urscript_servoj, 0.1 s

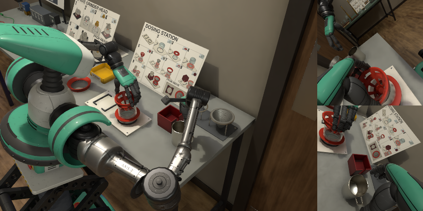R joints 92 81 -64 116 108 -70 -22, 472 -249 155, 0 0 -100, 55 84 0, 96, tips 15 -10 124, 21 103 125, 4 103 125, -12 104 122, -28 103 103. L joints 93 54 -69 128 102 -65 -11, 379 31 132, -3 -4 -100, -10 99 -4, 95, tips 15 8 124, 21 -102 125, 4 -101 125, -13 -97 122, -28 -96 107. Torso joints 162. Base. Camera -152 -876 957, 48 60 -64, 78 -62 0
servoj([1.6099, 1.4060, -1.1188, 2.0206, 1.8931, -1.2179, -0.3834]) # right
rq_move(0) # right
set_thumb([0.015, -0.010, 0.124]) # right
set_index([0.021, 0.103, 0.125]) # right
set_middle([0.004, 0.103, 0.125]) # right
set_ring([-0.012, 0.104, 0.122]) # right
set_little([-0.028, 0.103, 0.103]) # right
servoj([1.6270, 0.9428, -1.2117, 2.2365, 1.7793, -1.1395, -0.1953]) # left
rq_move(4) # left
set_thumb([0.015, 0.008, 0.124]) # left
set_index([0.021, -0.102, 0.125]) # left
set_middle([0.004, -0.101, 0.125]) # left
set_ring([-0.013, -0.097, 0.122]) # left
set_little([-0.028, -0.096, 0.107]) # left
set_torso([0.162])
set_base([0.000, 0.000, 0.0000])

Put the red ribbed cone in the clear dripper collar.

set_thumb([0.015, -0.011, 0.124]) # right
set_index([0.021, 0.104, 0.125]) # right
set_little([-0.029, 0.103, 0.103]) # right
servoj([1.6104, 0.9449, -1.2220, 2.2413, 1.7584, -1.1259, -0.1992]) # left
rq_move(44) # left
set_thumb([0.015, 0.000, 0.126]) # left
set_index([0.021, -0.099, 0.127]) # left
set_middle([0.004, -0.097, 0.126]) # left
set_ring([-0.013, -0.096, 0.122]) # left
set_little([-0.028, -0.097, 0.106]) # left
set_base([0.000, 0.000, -0.0001])
